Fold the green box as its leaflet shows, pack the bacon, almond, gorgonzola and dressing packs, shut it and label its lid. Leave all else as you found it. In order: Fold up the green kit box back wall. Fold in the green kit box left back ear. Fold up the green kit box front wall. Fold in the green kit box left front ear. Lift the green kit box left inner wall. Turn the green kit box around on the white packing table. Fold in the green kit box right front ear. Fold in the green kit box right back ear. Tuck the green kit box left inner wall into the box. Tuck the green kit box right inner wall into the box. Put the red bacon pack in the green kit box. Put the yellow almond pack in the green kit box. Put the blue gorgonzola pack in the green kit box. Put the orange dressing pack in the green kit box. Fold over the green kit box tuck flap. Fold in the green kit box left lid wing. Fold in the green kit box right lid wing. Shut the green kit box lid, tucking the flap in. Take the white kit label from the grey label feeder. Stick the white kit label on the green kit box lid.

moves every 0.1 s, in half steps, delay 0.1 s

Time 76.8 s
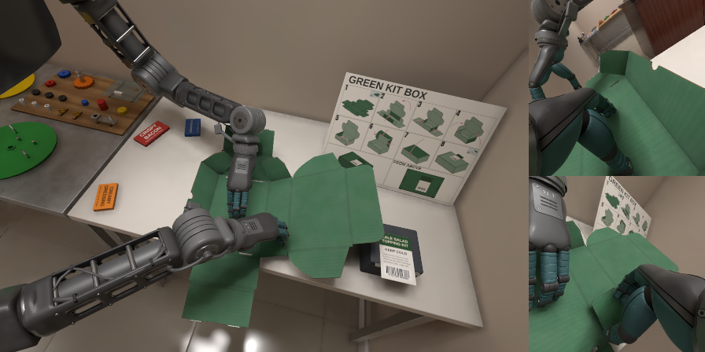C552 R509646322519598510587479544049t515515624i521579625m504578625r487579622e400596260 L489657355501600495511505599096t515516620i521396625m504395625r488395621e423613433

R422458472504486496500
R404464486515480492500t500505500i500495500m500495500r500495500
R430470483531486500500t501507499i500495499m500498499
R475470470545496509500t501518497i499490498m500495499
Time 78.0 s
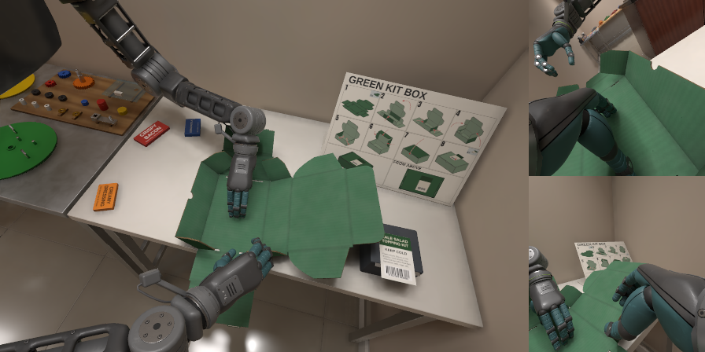C552 R498626305508566575591464522038t515521625i521573626m504574626r487574622e385592247 L489657355501600495511505599096t515515620i521396625m504395625r488395621e423613433

hold
R498502499 Lm498503501
R502502501502500501500 Lt499500501
R520510510516506513500
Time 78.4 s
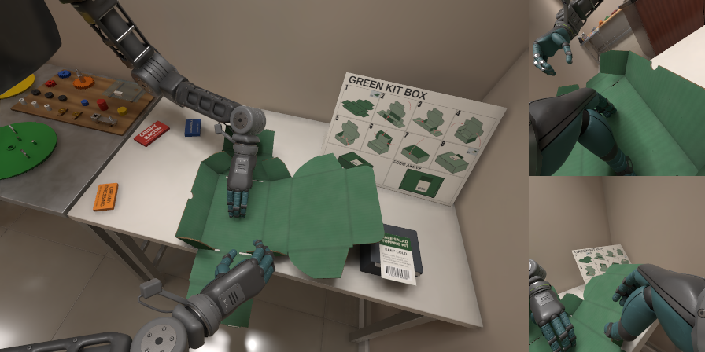C552 R498625305507562578592465520038t515520624i521573626m504574626r487574622e385593248 L489657355501600494511505599096t515515620i521396625m504395625r488395621e423613433

R541516521532512525500
R553520529543516530500
R553522529543516530500
R551522528543516530500e547514548 Lt500499500
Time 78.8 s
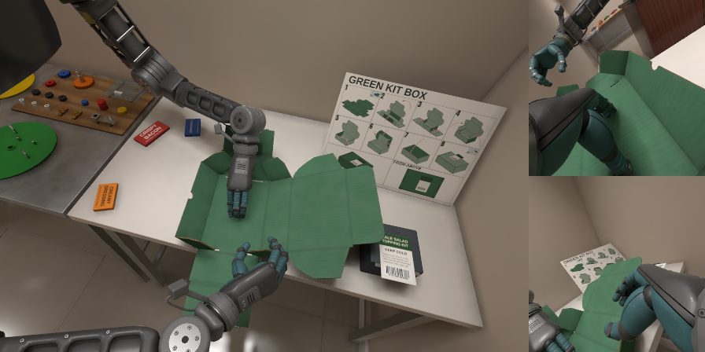C552 R507628309505543590597478505038t515520624i521573626m504574626r487574622e392596255 L489657355501600495511505599096t514516621i521396625m504396625r488395621e423613433

R548522529541516529500
R534524526536516527500
R517526524530512524500
R504520513518508513500 Lt500499501m499503502
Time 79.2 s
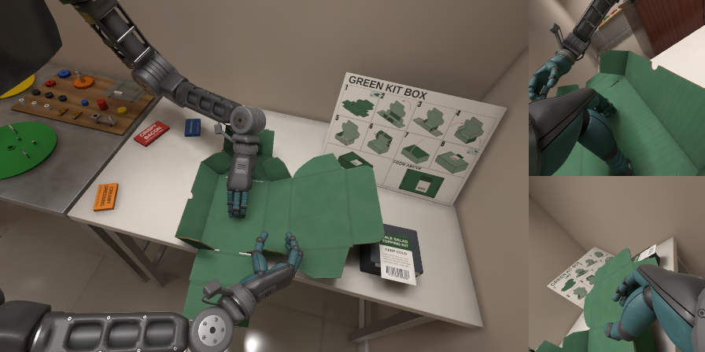C552 R515631315508517598600499492038t515520624i521573626m504574626r487574622e401599265 L489658355501600495511505599096t514516620i521396625m504395625r488395621e423613433

hold
Lt501499501
Lt501498500
hold
